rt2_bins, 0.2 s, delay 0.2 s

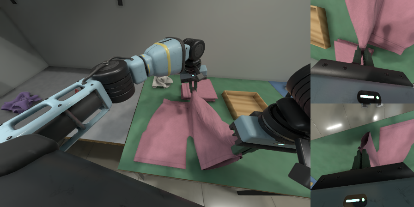R 363 -166 190, -1 0 -100, -16 99 0, 3. L 659 -46 123, 5 -29 -96, -15 95 -29, 8. Base. Head 17 49. Camera 210 23 483, 63 19 -75, 29 -96 0

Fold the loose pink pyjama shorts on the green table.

0 126 136 132 126 127 128 252 128 131 128 128 128 128 236 128 128 128 128 128
